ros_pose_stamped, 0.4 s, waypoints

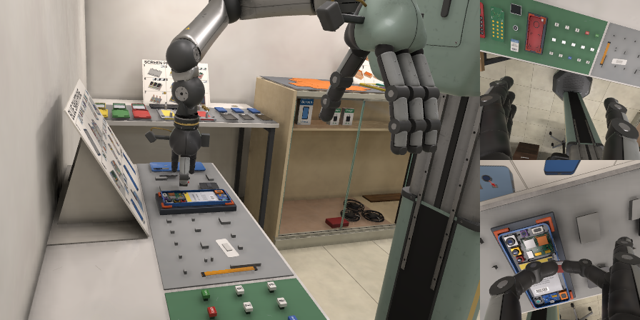R 445 -344 909, -2 -7 -100, -31 -95 7, 4, tips 0 -12 129, 23 86 142, 0 10 131, -23 81 143. L 409 197 1190, 0 0 -100, 0 -100 0, 126, tips 0 76 145, 23 -74 147, 0 -74 147, -23 -74 147. Base. Camera 769 556 1282, -45 -84 -30, -89 44 9
right_pose: {position: {x: 0.4451, y: -0.3444, z: 0.9088}, orientation: {x: 0.987, y: -0.159, z: -0.003, w: 0.034}}
right_gripper: {position: 0.0039}
right_thumb: {thumb_x: 0.0000, thumb_y: -0.0117, thumb_z: 0.1295}
right_index: {index_x: 0.0230, index_y: 0.0860, index_z: 0.1419}
right_middle: {middle_x: 0.0000, middle_y: 0.0099, middle_z: 0.1307}
right_ring: {ring_x: -0.0230, ring_y: 0.0815, ring_z: 0.1428}
left_pose: {position: {x: 0.4088, y: 0.1972, z: 1.1904}, orientation: {x: -1.000, y: 0.000, z: 0.001, w: 0.001}}
left_gripper: {position: 0.1261}
left_thumb: {thumb_x: 0.0000, thumb_y: 0.0757, thumb_z: 0.1449}
left_index: {index_x: 0.0230, index_y: -0.0741, index_z: 0.1465}
left_middle: {middle_x: 0.0000, middle_y: -0.0741, middle_z: 0.1465}
left_ring: {ring_x: -0.0230, ring_y: -0.0741, ring_z: 0.1465}
base: {forward: 0.0000, left: 0.0000, turn_left: 0.000}

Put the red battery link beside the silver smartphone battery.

right_pose: {position: {x: 0.4564, y: -0.3290, z: 0.8945}, orientation: {x: 0.996, y: -0.079, z: -0.002, w: 0.034}}
right_gripper: {position: 0.0000}
right_thumb: {thumb_x: 0.0000, thumb_y: -0.0087, thumb_z: 0.1275}
right_index: {index_x: 0.0230, index_y: 0.0912, index_z: 0.1387}
right_middle: {middle_x: 0.0000, middle_y: 0.0039, middle_z: 0.1278}
right_ring: {ring_x: -0.0230, ring_y: 0.0824, ring_z: 0.1425}
left_pose: {position: {x: 0.4085, y: 0.1972, z: 1.1905}, orientation: {x: -1.000, y: 0.000, z: 0.001, w: 0.001}}
